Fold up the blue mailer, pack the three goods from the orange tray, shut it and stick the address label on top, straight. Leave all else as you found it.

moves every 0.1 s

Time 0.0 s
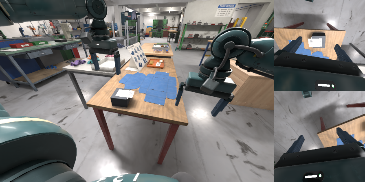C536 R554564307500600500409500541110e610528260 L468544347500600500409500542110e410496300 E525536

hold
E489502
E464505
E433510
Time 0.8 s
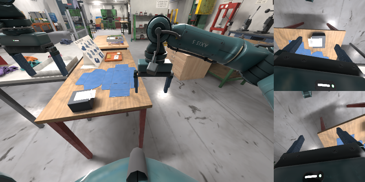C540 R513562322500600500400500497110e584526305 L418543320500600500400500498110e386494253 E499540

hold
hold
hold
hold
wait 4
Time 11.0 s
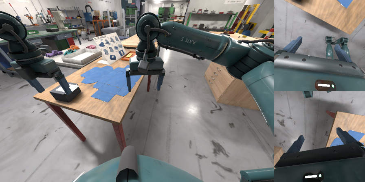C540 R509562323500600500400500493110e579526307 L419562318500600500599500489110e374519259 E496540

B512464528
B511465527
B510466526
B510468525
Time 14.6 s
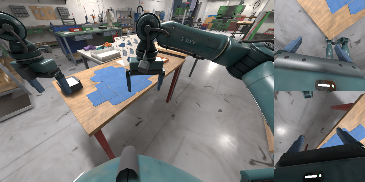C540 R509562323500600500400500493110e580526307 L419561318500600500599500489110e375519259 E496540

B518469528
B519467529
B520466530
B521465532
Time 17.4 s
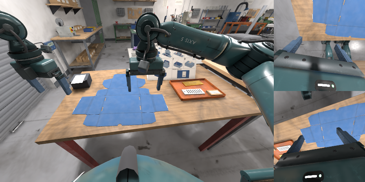C540 R509562323500600500400500493110e580526308 L419561318500600500599500489110e376519258 E496540

B515474524
B514475522
B514477520
B513479519
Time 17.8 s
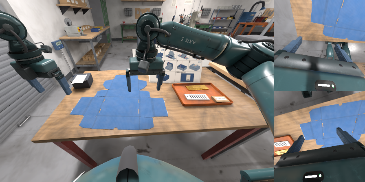C540 R509562323500600500400500493110e580526307 L419561318500600500599500489110e375519258 E496540

B511481518
B510482516
B509484514
B507487512
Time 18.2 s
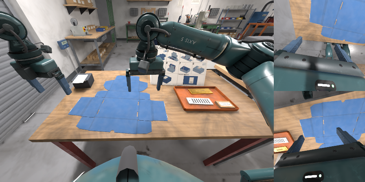C540 R509562323500600500400500493110e580526307 L419561318500600500599500489110e375519258 E496540

B506489510
B505491508
B504493506
B503495504
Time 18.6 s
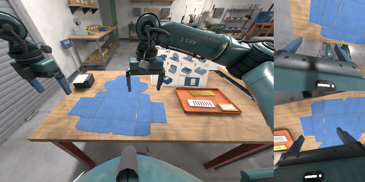C540 R509562323500600500400500493110e580526308 L419561318500600500599500489110e375519258 E496540

B502497503
hold
hold
hold
R502504498500512500460e505490496 L500517499500500500460
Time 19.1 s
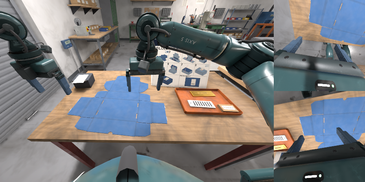C540 R509562323500600500400500493110e580526308 L419561318500600500599500489110e376519258 E496540

R504508496500526500460e509487494 L500536499500500500460
R506511494500537500460 L500553499500500500460
R507513492500544500460 L500559499500500500460
R508515492500548500460 L500551498500500500460
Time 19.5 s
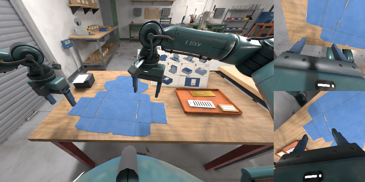C540 R511567320500600500410500543076e584523306 L419582318500600500599500489083e374526258 E496540

R507515491500549500463 L500535498500500500460
R507515491500549500500 L500517499500500500466
R507515492500549500500e510496495 L500505500
R508514492500550500500
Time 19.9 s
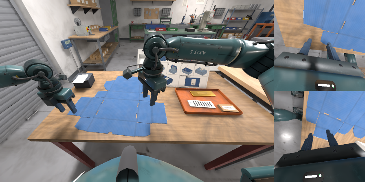C540 R514574317500600500461500592040e588523305 L419591318500600500599500489047e373529259 E496540

R508514491500549500500 L500500500
R507515492500549500500e508507498
R507514492500549500500
R507514492500549500500
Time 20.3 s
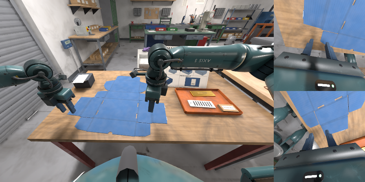C540 R517580313500600500534500594039e592524303 L419591318500600500599500489040e373529259 E496540

R508514492500549500500
R508515491500549500500
R507515491500549500500
R507515492500549500500e507498496
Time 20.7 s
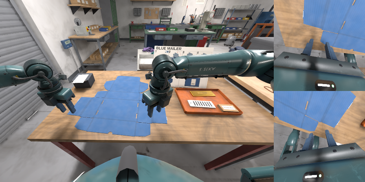C540 R521586309500600500588500547039e595526302 L419591318500600500599500489040e373529259 E496540

R507514492500547500500e507498496
R506511494500537500500
R504508496500525500500
R502504498500514500500
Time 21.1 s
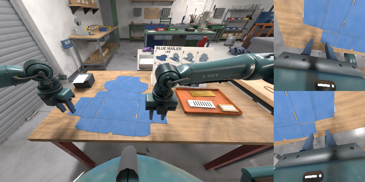C540 R523591307500600500600500494039e598526301 L419591318500600500599500489040e373529259 E496540

hold
hold
R499511498500500500460 L499511499500500500460
R499524497 L498524498e499505500
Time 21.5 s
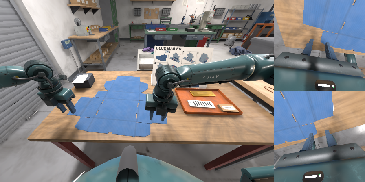C540 R523592306500600500599500489039e598527301 L419592318500600500599500489040e373530259 E496540

R499536496 L498536497500501500500e499508501
R498540496500501500500 L498540498e499511502
R498534496 L498534498e500510503
R499524498 L498523498e501505503
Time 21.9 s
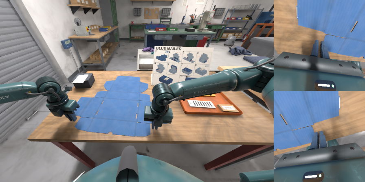C540 R523607305500600500599500488004e595534303 L418607316500600499599500488008e373534260 E496540

R500516499 L499515499
R500510500 L499510500
R500506500 L500506500
R500507500
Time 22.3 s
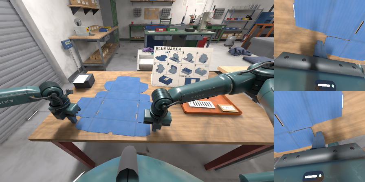C540 R522612305500600500599500488000e595537304 L417612317500600500599500488000e373535261 E496540

hold
hold
R497505502 L501504500
R495502503 L503503501
R491502504 L506502500
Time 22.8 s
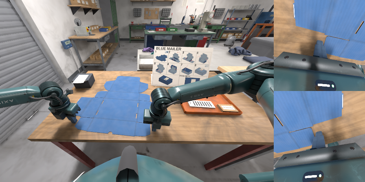C540 R522612305500600500599500488000e594537305 L417612317499600500599501488000e373535261 E496540

R491502503 L509502500
R492501502 L508502500500501499500
R494500502 L506501500
R495498502 L505498500
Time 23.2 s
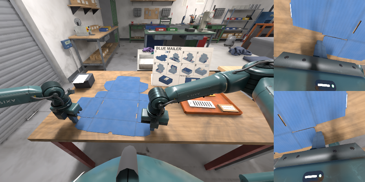C540 R520612305501600500599499488000e592537306 L419612316499600500599501488000e374535262 E496540

R495494502 L505495500
R495490501 L505491500
R495488500 L506489499
R493486501 L507487499
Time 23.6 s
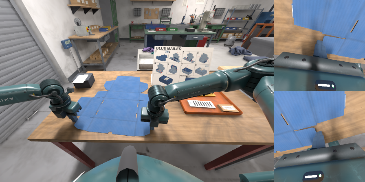C540 R520609305501600500599499488000e592535305 L420609316499600500599501488000e374534261 E496540

R492485502 L508485499
R490484502 L510484499
R491485501 L509487499
R502496500 L498497500
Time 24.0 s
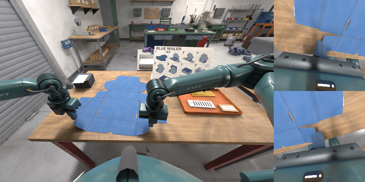C540 R518603306501600500599499488000e590532306 L422603316499600500599501488000e374532261 E496540

R514509499500499501500 L486509501500499499500
R514520498e512508495 L486520502500499499500
R506525499e502509500 L495525500
R496518500 L504519500
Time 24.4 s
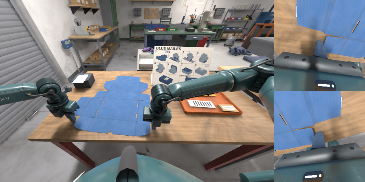C540 R522610305500600500599500489000e594535304 L418610316500600500599500489000e373535260 E496540

R491507501 L510507499
R492497501501500501500 L508497499
R495490501501500503500 L505490499500500498500
R494486501501500508500 L507486499499500492500
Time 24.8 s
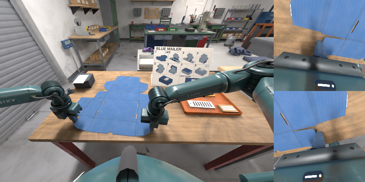C540 R519611305499600500599501489000e592536305 L420611316501600500599499489000e374535261 E496540

R491485502502500514500 L509485499498500485500
R488484502502500519500 L512485499498500481500
R485483502502500522500 L516484498498500478500
R481484503503500521500 L519484498497500479500
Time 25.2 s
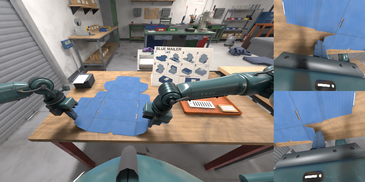C540 R516605306478598502597522489000e603538299 L423605316522598498597478489000e371536255 E496540

R479485503502500518500 L521486497498501482500
R477487503501500511500 L523488498499500489500
R475491503 L525490497500500497500
R475497503500500496500e468491520 L525497497500500504500e506491514
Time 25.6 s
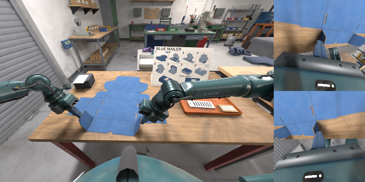C540 R505599307458591505590542490000e603539299 L434599315541591495590458490000e371537255 E496540

R477503503499501491500 L523503498501500509500
R477507503499501489500 L522507498502500511500
R478510503499500489500 L522509497501500511500
R480514502499500490500 L521513497501500509500
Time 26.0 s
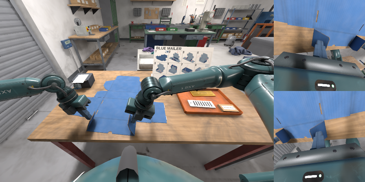C540 R496599308470595504595530489000e585535308 L443600314530595497595470489000e376532265 E496540

R482517502499500492500 L519517498501500507500
R486521501 L514521498500500504500
R490521501500500499500 L509520499
R498505500 L502505500
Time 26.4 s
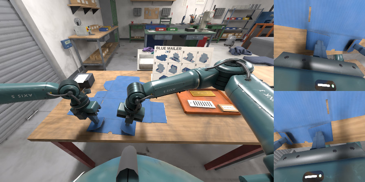C540 R489608309480598502597520489000e573538312 L451608313521598497597479489000e381533273 E496540

R506486500500500499500 L494487501501500501500
R520470498500500495500 L480471502501500506500
R530465496499500490500 L470464504501500511500e495480487
R531468496498500487500 L469468504501500513500
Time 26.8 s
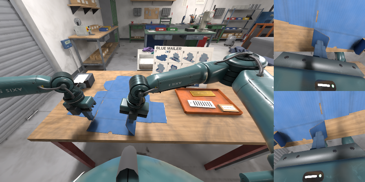C540 R496598308487599502598513489000e577531310 L443598314513599499599487489000e379528269 E496540

R526475497498500487540e501475495 L474476503501500513540
R514483499499500491540e498482497 L486484502501500508540
R503489500499500496540 L496490501500500503540
R499495500499500499538 L501495500500501501537
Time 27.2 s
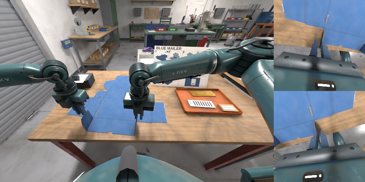C540 R503590307500600500599500488015e577524309 L436590314500600500599500489017e379523267 E496540

R499498500500500500500 L501498500
L501499500500500500500
L500500500
hold
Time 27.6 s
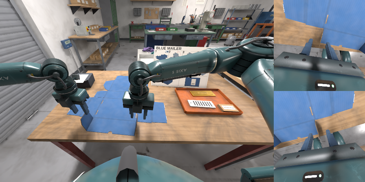C540 R503589307500600500599500488044e577524309 L437589314500600500599500489045e379523267 E496540

hold
R498502500 L504502500
R496506500 L507506500
R495515500 L507514500
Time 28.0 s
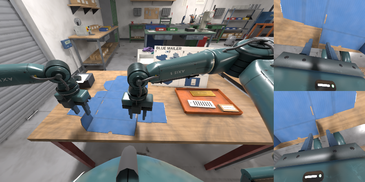C540 R502591307500600500599500488044e576524309 L439591314500600500599500489045e380523269 E496540

R495522500 L506522500
R495523500 L505524499
R496520500500500500460 L505520499500500500460
R497511501500500500460 L503511500500500500460
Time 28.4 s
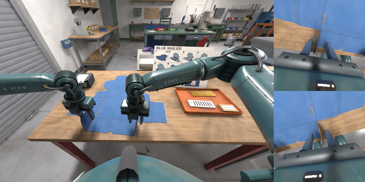C540 R500600307500600500599500488035e573529311 L441601314500600500599500489040e381526272 E496540

R499504501500500500460 L501504500500500500460
L500500500500500500464
hold
hold
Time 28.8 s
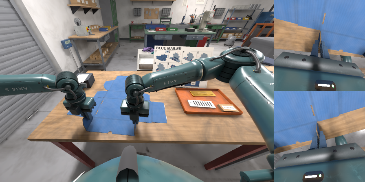C540 R500601307500600500599500489002e573530311 L441601314500600500599500489004e382527272 E496540

hold
hold
R500500501
R503500505500497500500 L503500499500497500500
R507500512500493501500 L506500499500493500500
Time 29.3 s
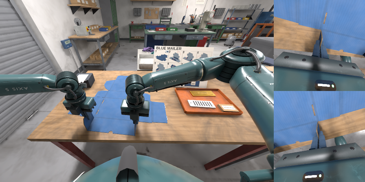C540 R500601308501600500600499491002e573530311 L441601314500600500600500491002e382527273 E496540

R512500520500490501500 L511500498500489500500e506495507
R514500524500488500500 L514500498500487500500
R512500522500489500500 L513500499501489500500
R508500516500493500500 L509500499501492499500
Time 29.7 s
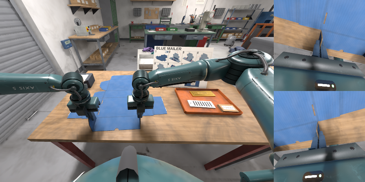C540 R505601317500600500600500508002e579531310 L446601313499600500600501507002e385525276 E496540

R504500508500496500500
R501500502500499500514 L501500500500499500514
hold
hold
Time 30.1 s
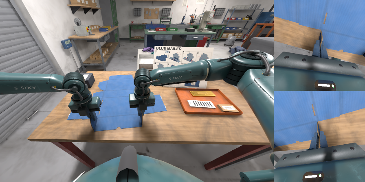C540 R506601319500600500599500511011e580531310 L447601313500600500599500511002e385525277 E496540

hold
hold
hold
hold
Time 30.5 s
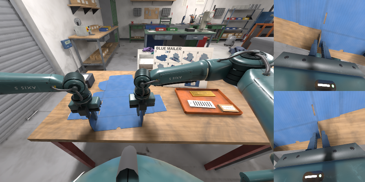C540 R506601319500600500599500511016e580531310 L447601313500600500599500511016e385525277 E496540

hold
R499500503 L500500502
R498499515 L499499515
R497498530 L496498530
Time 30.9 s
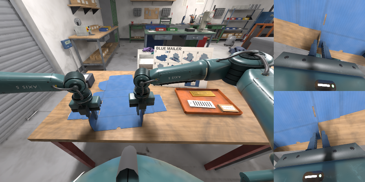C540 R506601322500600500599500511016e579532310 L447601316500600500599500511016e386526278 E496540

R499497544 L491498544
R504497553501500500484 L486497551501500500484
R515498555505500500500 L475498551505500501500e507500507
R525499553508500500500 L465499546508500501500
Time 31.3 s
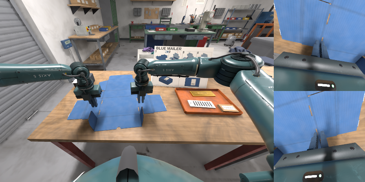C540 R508600343500600502599500511005e576533311 L441600336500600502599500511001e391526282 E496540

R530499552510500501500 L460499544510500501500
R529500551510500501500 L460500544510500501500
R525506551509500501500 L464505545510500501500
R520511549509500501500 L470511544509500501500
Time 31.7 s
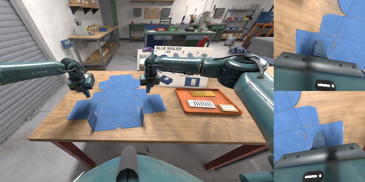C540 R519600363498599514599500511000e579535310 L426600353499599514599500511000e390530283 E496540

R511515537508500500500 L482516535507500501500
R502515523506500500500 L493516523506500501500
R498510511 L498510511
R498504504 L500504503
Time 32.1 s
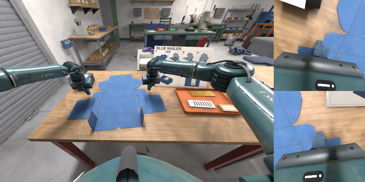C540 R523606377498597524599500511000e576540311 L419606366498597523599500511000e393534286 E496540

hold
hold
hold
hold
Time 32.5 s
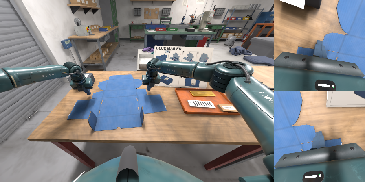C540 R522606378498597524599500511000e575540311 L419606366498597524599500511000e393534286 E496540

R502508500500501500500 L500508502500501500500
R503515500e499503500 L500515503500502500500
R501515500500501500500 L501515502
R498508500 L502509501
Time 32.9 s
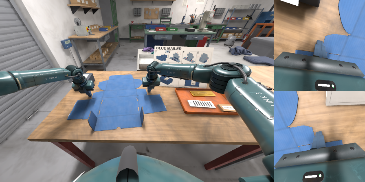C540 R523611378498597524600500509000e575541311 L419611367498597524600500509000e394537287 E496540

R495504499 L505503500
R493501499 L508503500
R492501499 L507503501
R495500500 L506502501
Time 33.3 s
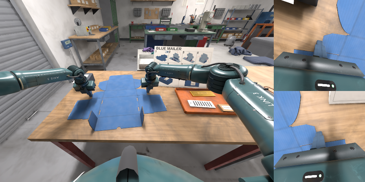C540 R521612377498597524600499509000e573541312 L421611368497597524600501510000e395537288 E496540

R497497500 L504499500
R497494500 L504495500
R497490500 L504491500
R496488500 L505488501
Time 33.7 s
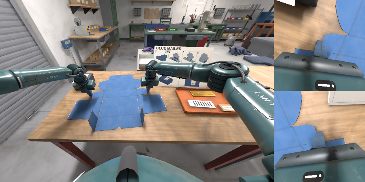C540 R521609377499597524600499509000e573540312 L421609367497597524600501510000e395536288 E496540

R495487499 L506487501
R493486499 L507486501e502489500
R491484499 L509484501e503489501
R492485499 L508485501
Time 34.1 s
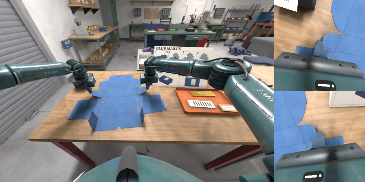C540 R519604377499597524600499509000e573538312 L423604368497597524600501510000e395532288 E496540

R503496500 L497497499
R515509501 L485509498
R515521502 L485520499
R506526501 L494525500
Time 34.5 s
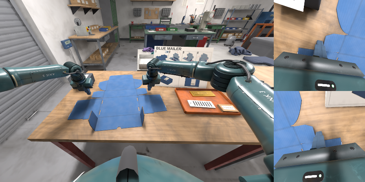C540 R523608378498597524600500509000e575539311 L419608367498597524600500509000e393534287 E496540

R496519500 L504519500
R491507499 L510507501
R492495499500500501500 L508496501
R496490499500500502500 L505491500500500498500
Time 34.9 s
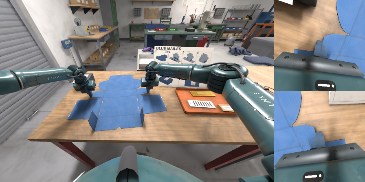C540 R521610377497597524600500509000e574541312 L421610368498597524600500510000e395536288 E496540

R494487499499498508500 L506487500501502492500
R491486499499497514500 L508486500501504486500
R488485499498495518500 L512485501502505482500
R484484498498494521500 L516483502502505479500
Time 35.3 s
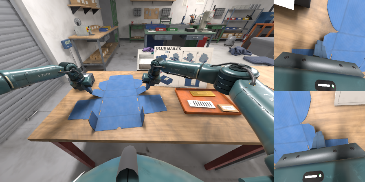C540 R518605377480595522598517513000e580542310 L424605368516595525598483505000e391537285 E496540

R480484498498495520500 L520484502502505479500
R478487497498496517500 L522487502502505483500
R477488498499497511500 L523488502501503490500
R476491498500499503500 L525490503
